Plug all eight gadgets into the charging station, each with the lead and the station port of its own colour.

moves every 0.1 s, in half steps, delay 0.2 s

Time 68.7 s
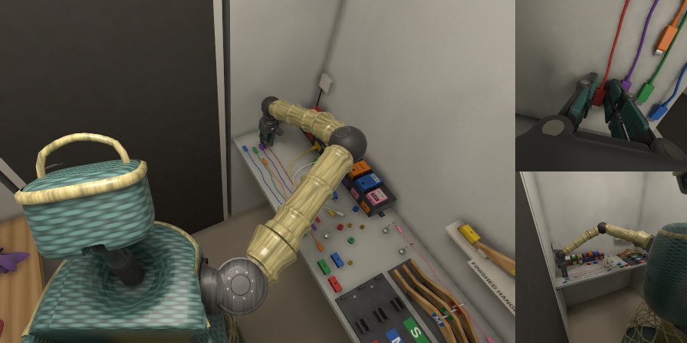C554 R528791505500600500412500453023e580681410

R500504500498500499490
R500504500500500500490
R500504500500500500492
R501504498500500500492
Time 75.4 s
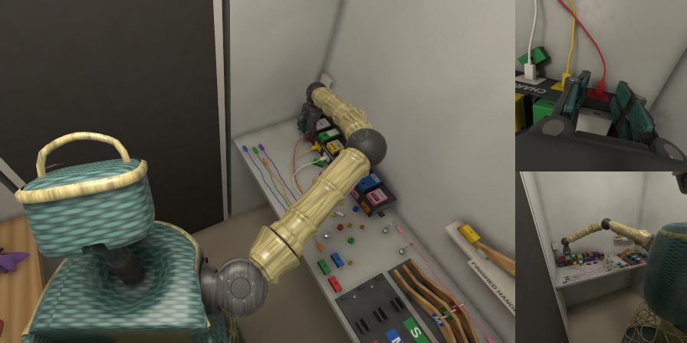C554 R574771510500600500458500591046e590671398

R528484396499526502500e566484407
R530498394499526502500e565496405
R531500392497528500500e562502403
R532500391497528500500e561516400
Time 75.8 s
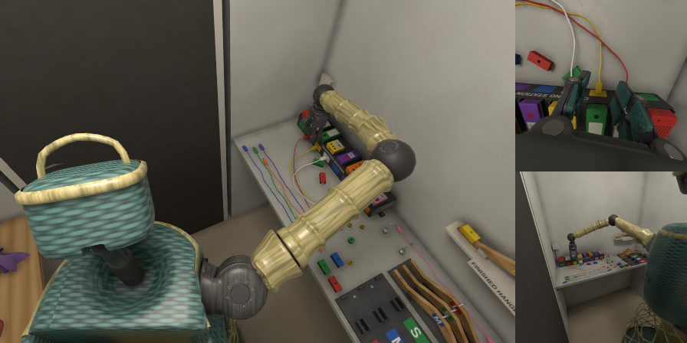C554 R578762491500600501475500597046e603664380

R534498392497526500500e560526396
R534500392498526499500e558536389
R534500392498526499500e555552386
R530500397497526500500e550572388
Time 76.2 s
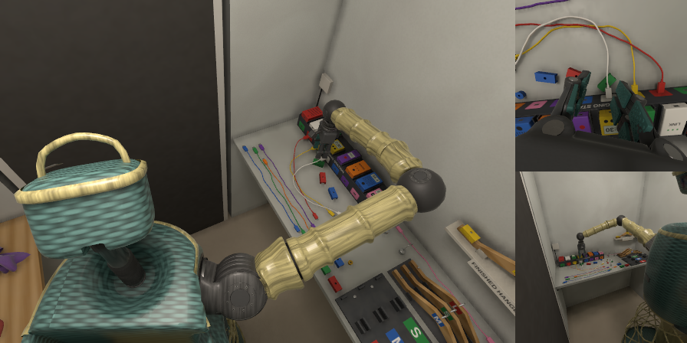C554 R585761468500600500494500600046e617667358

R527500403497524500500
R525502411497522500500
R523502420497520500500
R522504424498520499500
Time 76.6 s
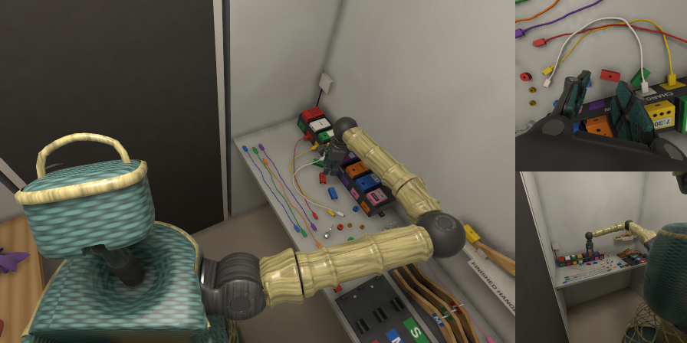C554 R592761446500600501513499599046e628682333

R523506420498520499500e505632417
R525510411498522499500e496612412
R530524402497526497500e489600404
R528550408498526499500e483590409
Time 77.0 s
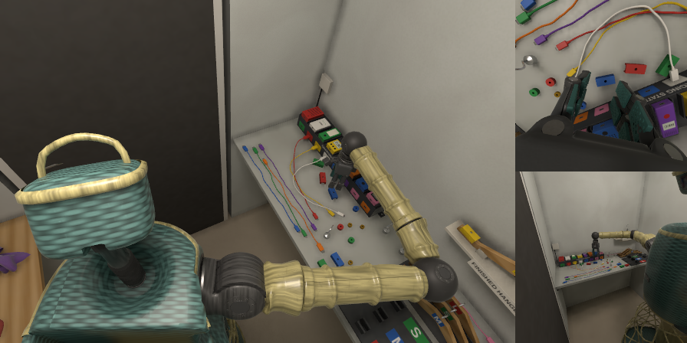C554 R596762431500600501527499596046e632710315

R518570439497522500500e484564432
R509578468497514500500e489536464
R501560490498506499500e494516485
R498534496
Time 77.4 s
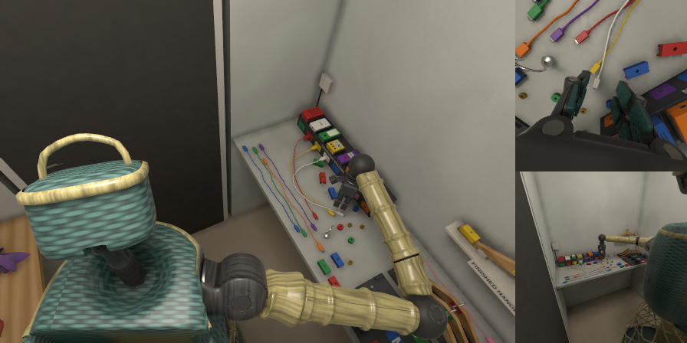C554 R602772413500600501544500590046e629729297

R498514499
hold
hold
hold
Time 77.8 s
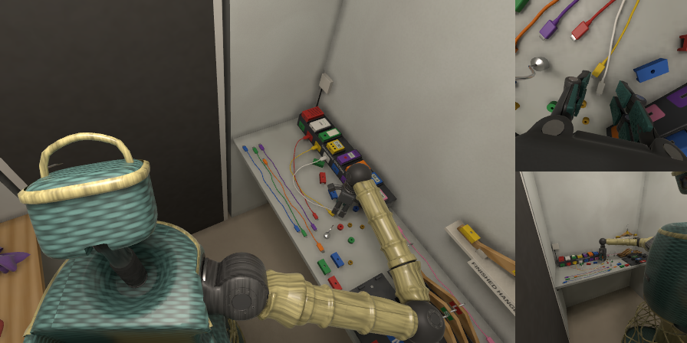C554 R603781411500600500546500589046e628731294

hold
R515506494500500500473
R530514489500498500500
R532522487
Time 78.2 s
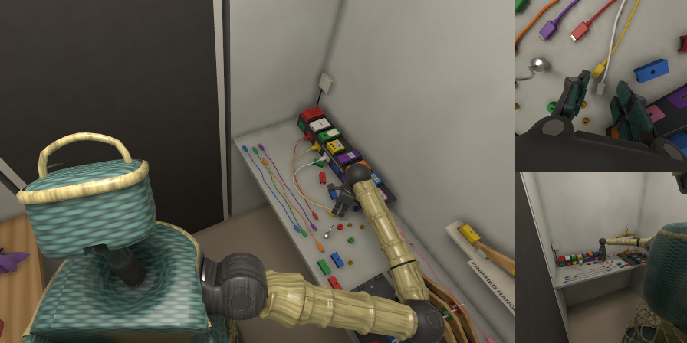C554 R603780411500600500546500589046e628731294

R525526489500498500500
R511530493
R500530497
R494524500e499504502
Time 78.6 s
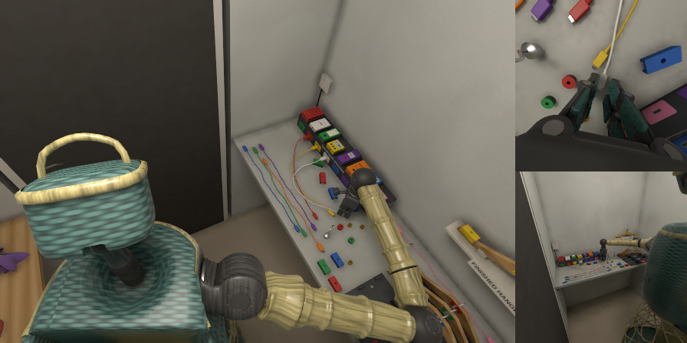C554 R609785409500600500545500589019e627734291

R496516502e499506502
R497506500
hold
hold
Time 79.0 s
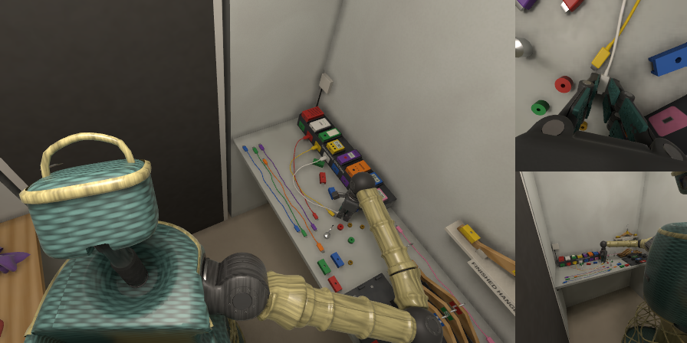C554 R609791409500600500545500589019e627734291

hold
R497500500498500499481
hold
R500500500500500500500
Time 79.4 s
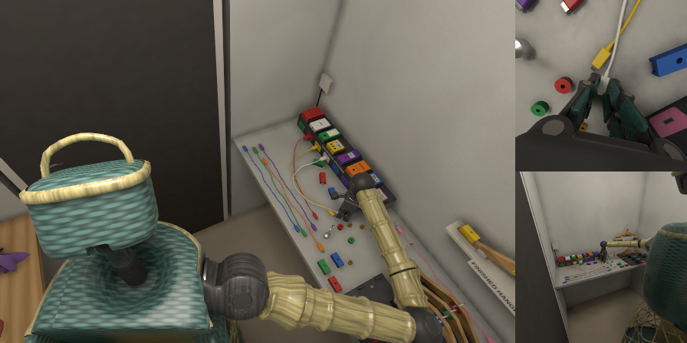C554 R609791409500600500545500589019e627735290

hold
R501498498
R502484501500506500500
R502470501500514500500
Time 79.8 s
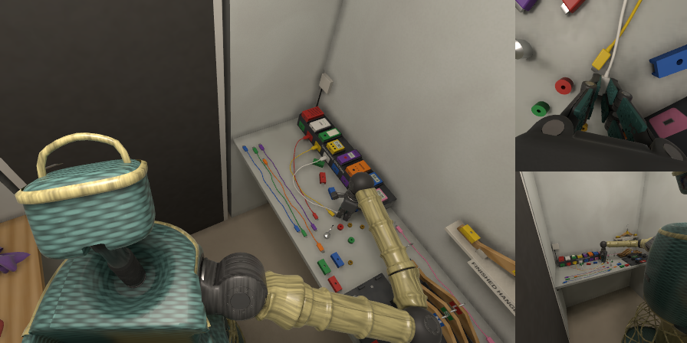C554 R609791409500600500545500589013e627734291

R505464507500522500500
R510472513500530500500
R513492516500534500500e503496515
R511516515500532500500e501500511
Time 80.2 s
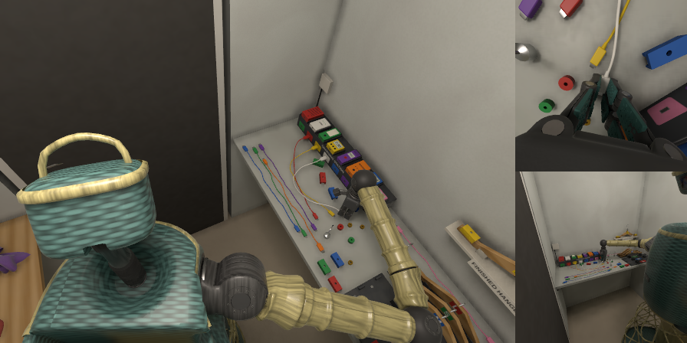C554 R610786410500600500553500585013e627734291

R508528509501524498500e500500506
R503530503501514498514e499504502
R498520499500506500500
R497506500500502500500
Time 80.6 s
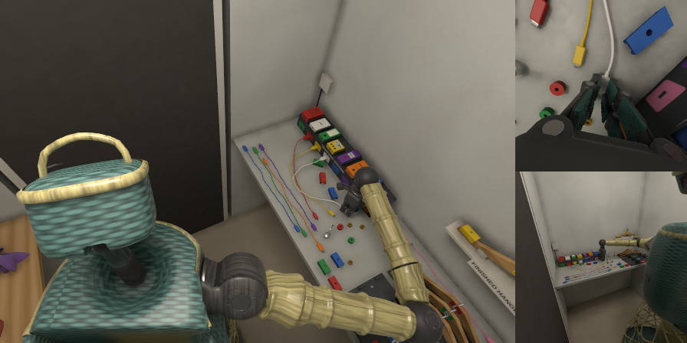C554 R612788413500600499571500571013e627733294

hold
R497494500500500500519
R496476502
R492458504
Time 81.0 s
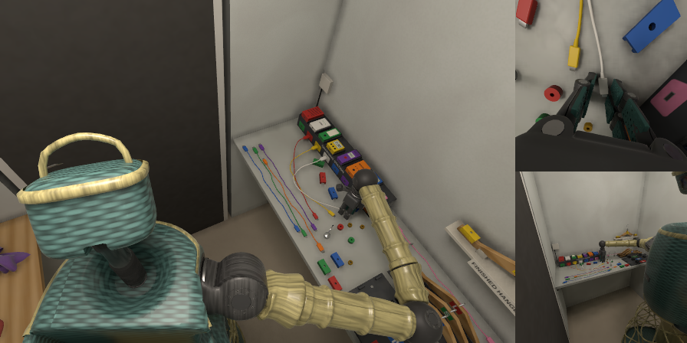C554 R613791413500600499573500569027e627733294

R481456513
R471466522
R473478522
R481488513
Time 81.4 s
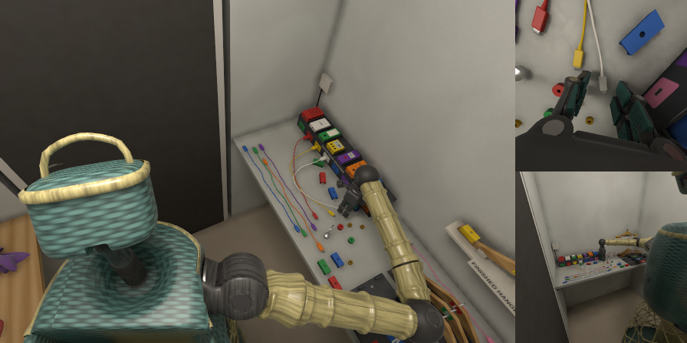C554 R611784414500600499573500569046e628731296

R490494505
hold
hold
hold
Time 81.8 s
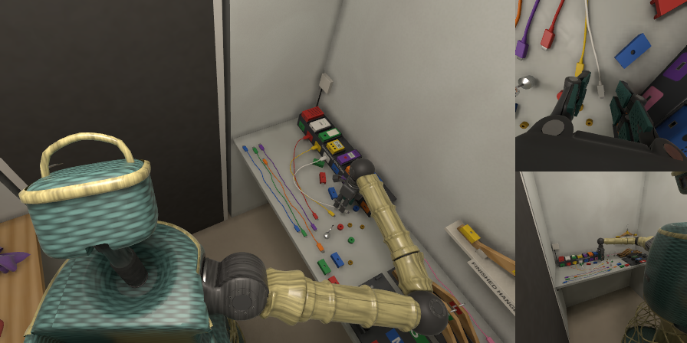C554 R607781417500600499573500569046e629726300

hold
hold
R503502500
hold
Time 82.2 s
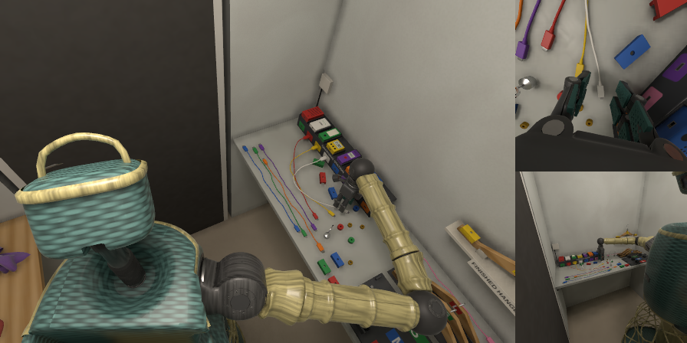C554 R607781417500600499573500569046e629727300

hold
hold
hold
R497502497501486498474e497512497
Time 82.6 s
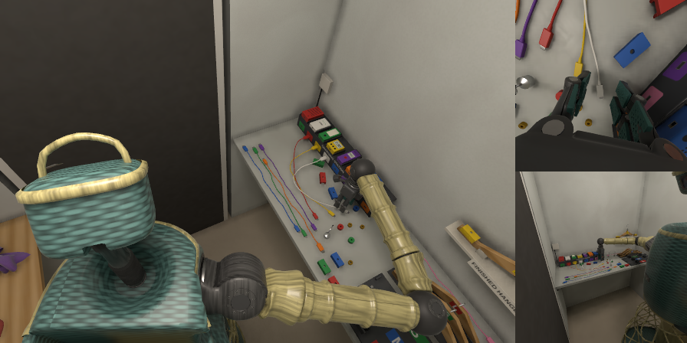C554 R608781417500600499573501569046e629727300

R498506496501470498500
R498510496500464500500
R498510496500466500500
R498510496500466500500
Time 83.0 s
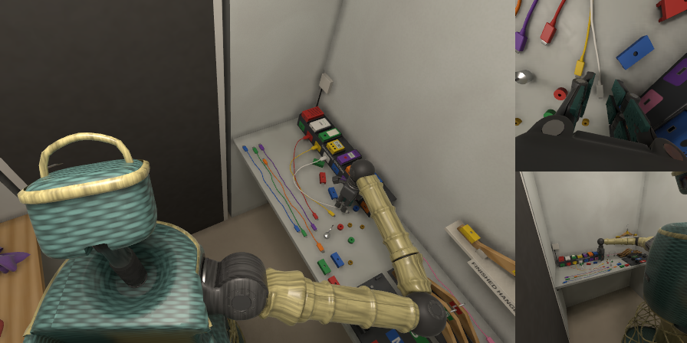C554 R608782417500600500565500576022e629728299

R497512497500468500500
R498522499500480500500
R498532499
R500532500e498508499
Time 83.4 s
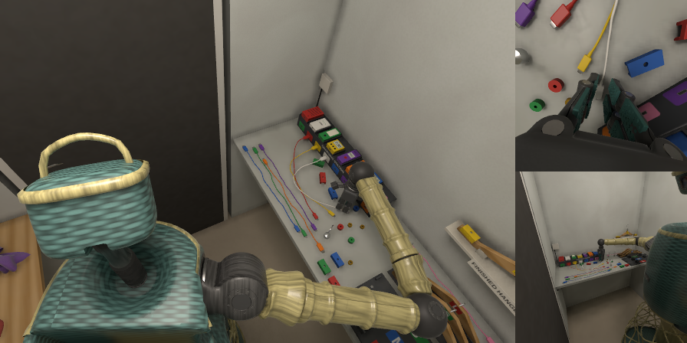C554 R608785416500600500544500590020e629727298

R500526500
R500514500
hold
hold
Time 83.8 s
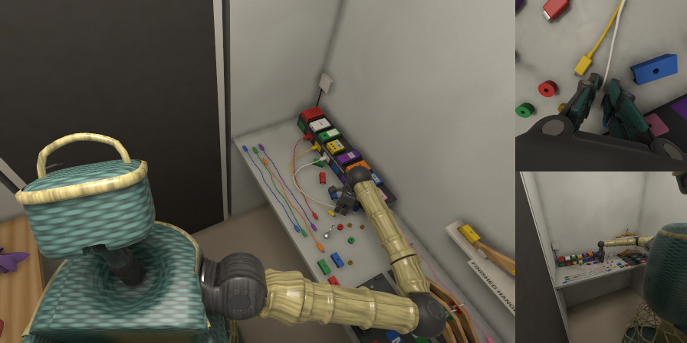C554 R608791416500600500541500591020e629728298

R498508499500500500490
R498508499501500498490
R500506500501500498482
R500506500
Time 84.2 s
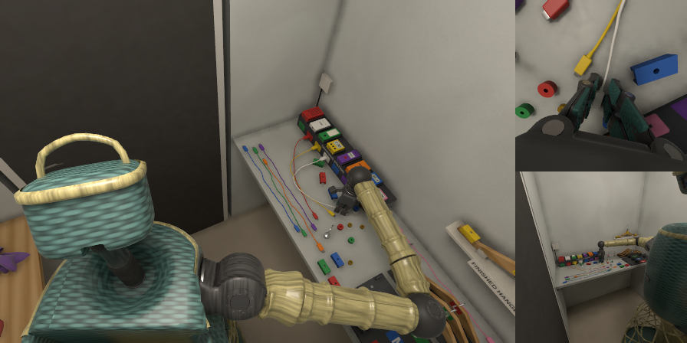C554 R607791416500600500541500591018e629728298

hold
hold
R500486500
R500448500
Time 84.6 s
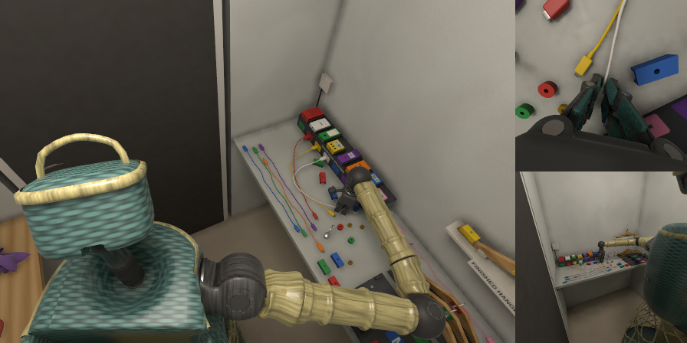C554 R607791416500600500541500591013e629729298

R495412506
R487396518498498499500e507476529
R475404539497490500500e513444553
R462426567497480500500e516408577
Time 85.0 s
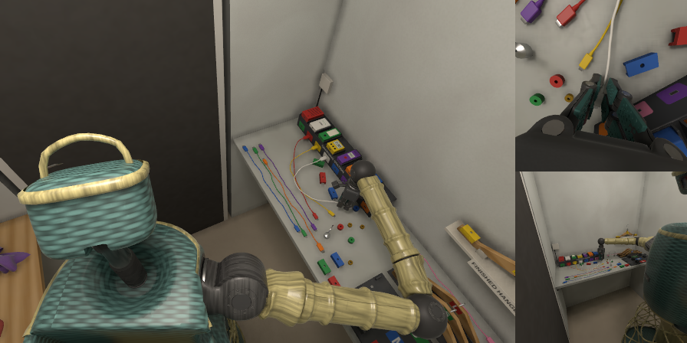C554 R608779417500600501541499591013e629728298

R452454585500476500500e512384594
R451476589501474498500
R452492585501474498500
R453496586502474501500
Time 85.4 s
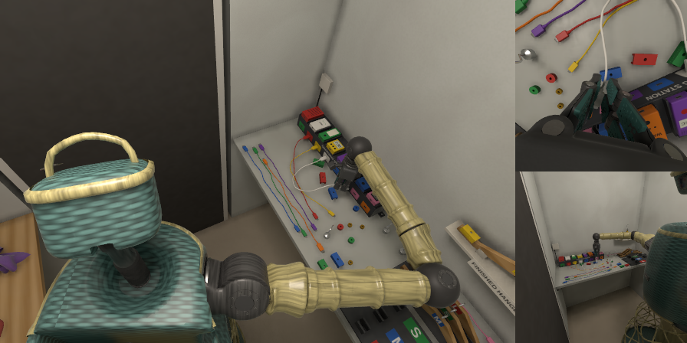C554 R600765432500600499527500596013e632709314

R452498588502474501500
R451498595502472501500
R449500601503470500500
R448502605503470500500
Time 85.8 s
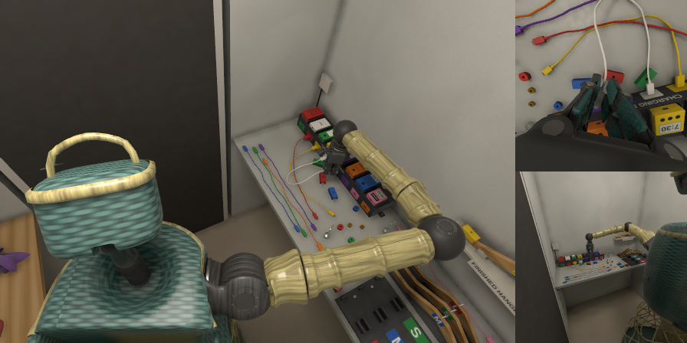C554 R591765450501600499508501600013e628683336

R452502603502470501500
R455502603502470501500e445476602
R456506602502470501500e440480599
R459508601502470501500e433482598
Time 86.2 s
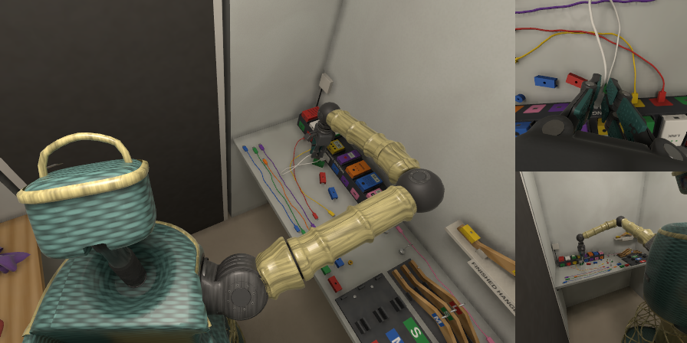C554 R579764472501600499486501599013e615668362

R456504604502470501500e431492594
R456504599503472500500e437506583
R461504590503476500500e441514576
R484514568503482500500e458522556
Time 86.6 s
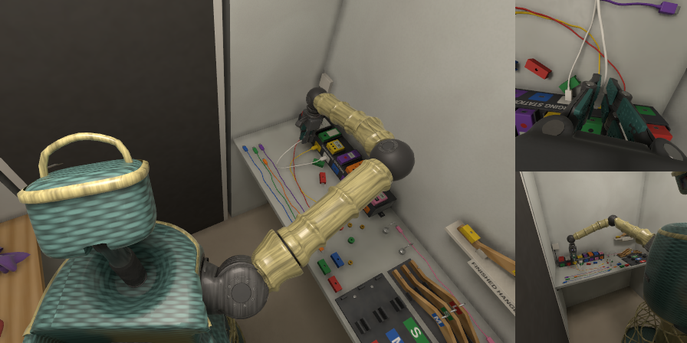C554 R570765494500600499465501594013e601664384

R510524547503490500500
R522524527
R521514512
R513502506
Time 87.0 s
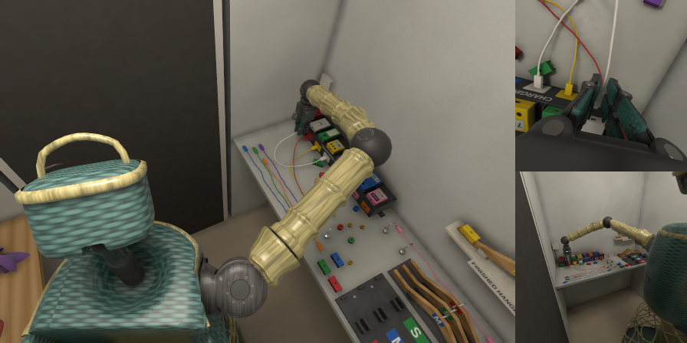C554 R567769508500600499454501589013e591668397

R509498505
hold
hold
hold
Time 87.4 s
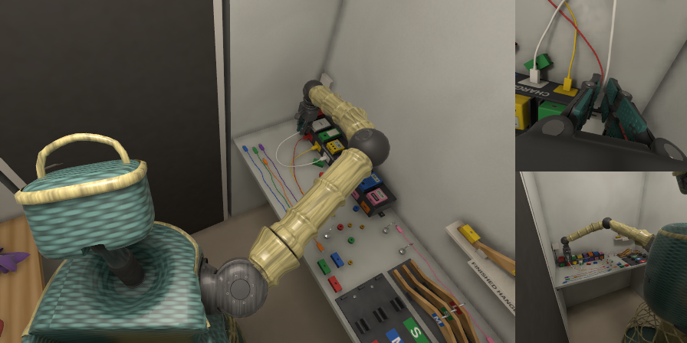C554 R570770509500600500454500589013e590670398

hold
R500498500
hold
R507500504500498500500
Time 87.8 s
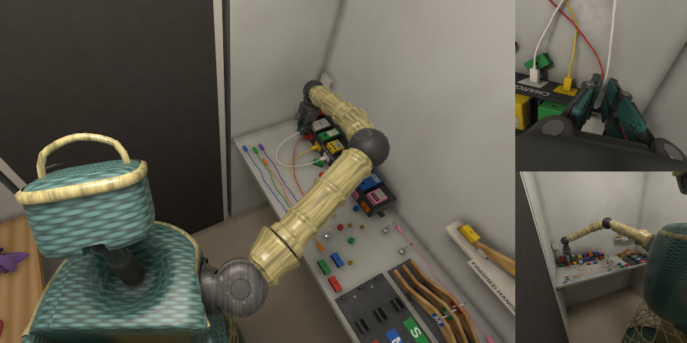C554 R570770509501600500454500589013e590670398

R515502510
R517502511
R513500509
R510498506500500500500
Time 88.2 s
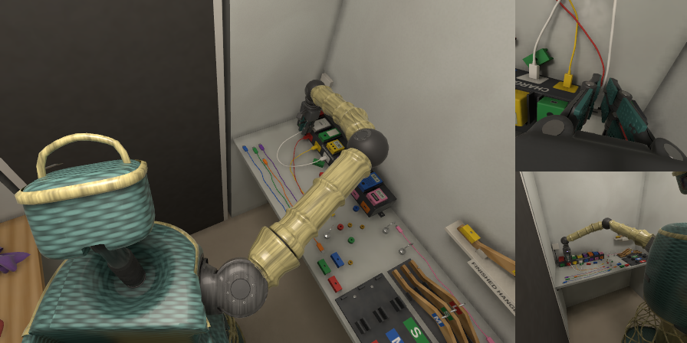C554 R573770511500600500454500589013e590671399

R507498504
R507500504
R509500505
hold
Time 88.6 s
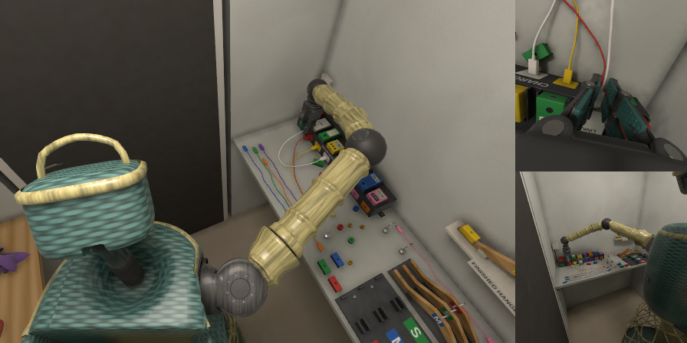C554 R575770512500600500454500589013e589672400

hold
hold
R509500505
R513500506
hold
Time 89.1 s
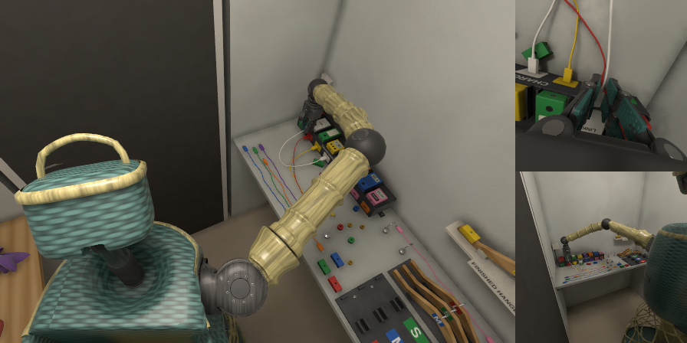C554 R575770512500600500454500589013e589672400

hold
R510500503
hold
R506500502
R500500500
R498500499
hold
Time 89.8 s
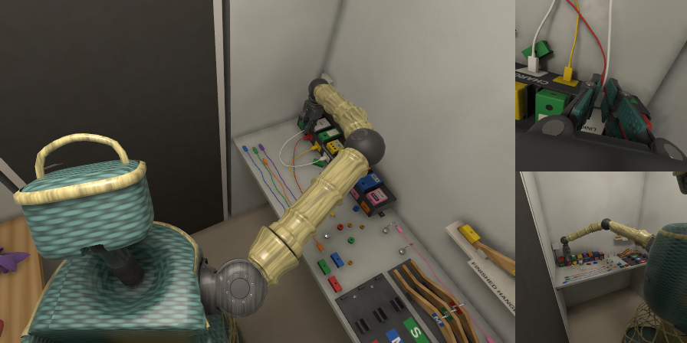C554 R576770513500600499453500589013e589673400

hold
hold
R497498500500500500517
hold
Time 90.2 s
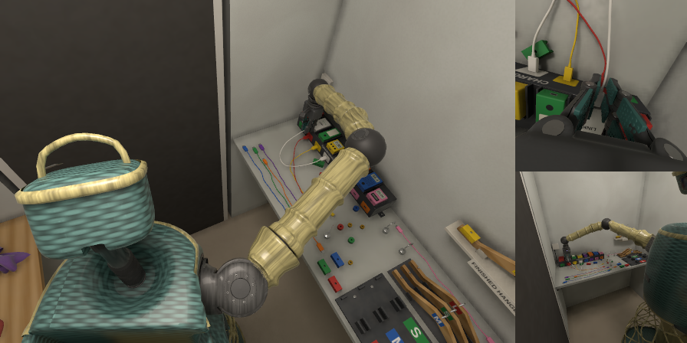C554 R576770512500600500453500589013e589672400

hold
hold
R501494498e505504497
R501474498e506496492
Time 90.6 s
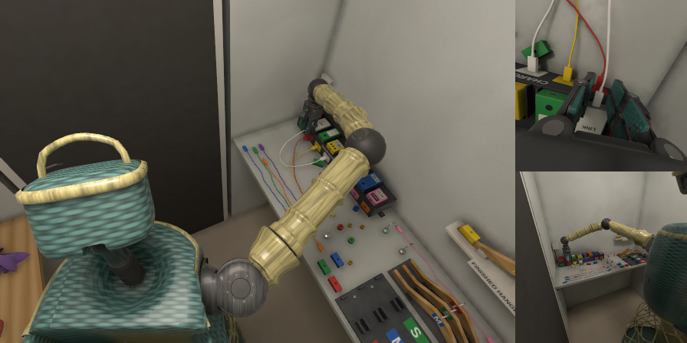C554 R575770513500600500453500588030e589672400

R494456495500498500516e506484490
R468456486500486500500
R444470479500474500500
R437484478500466500500
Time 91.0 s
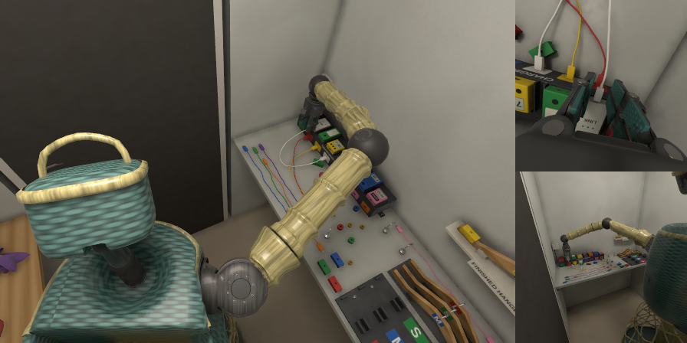C554 R575765512500600500452500588035e590671399

R442492479500462500500
R443498478499462502500e503496497
R442498479499462502500e501500498
R442498479500462500500e500498500
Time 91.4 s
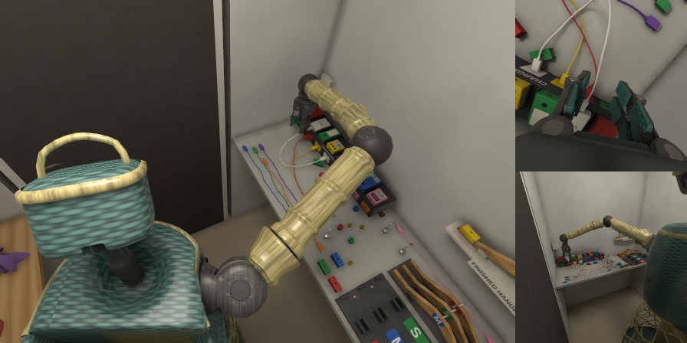C554 R562762507500600500431500572046e590666396

R442500479500462500500e497494500
R442500479500462500500e496494502
R442500479500462500500e496500505
R442498479499462502500
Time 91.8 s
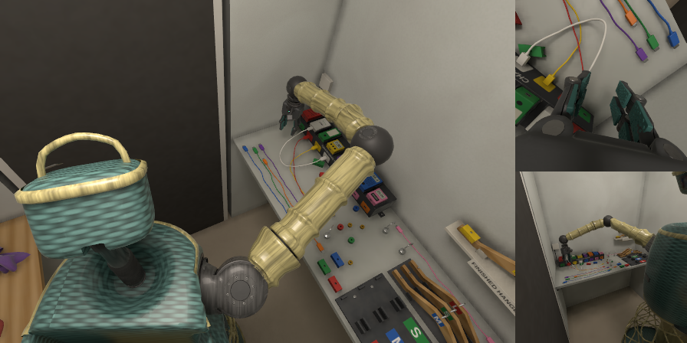C554 R550762503500600500413500550046e590665396

R443500478499462502500
R442500479500460500500
R442500479500460500500
R442502479500462500500e492504509
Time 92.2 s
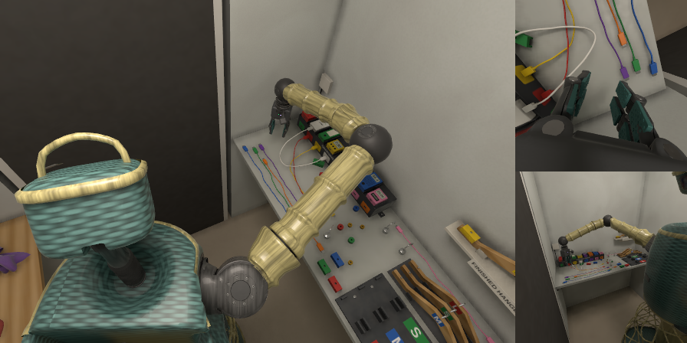C554 R537762498500600500403500523046e589664397

R442508479499462502500
R447518482499462502500
R449524483500462500500
R456536484500462500500
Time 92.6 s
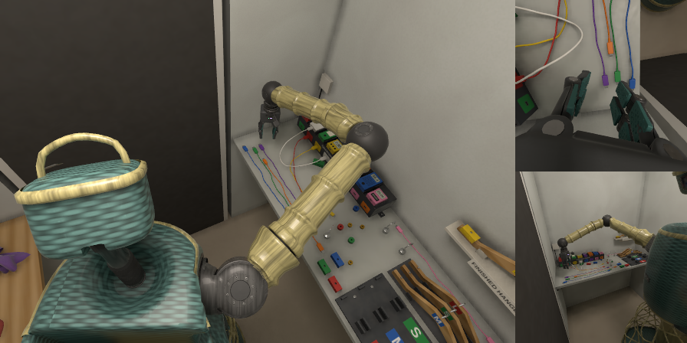C554 R525763494500600500400500494046e587664399

R466546487500462500500e490524518
R481558492500466500500e493532518
R490560497500472500500e496532515
R495548496e499528510
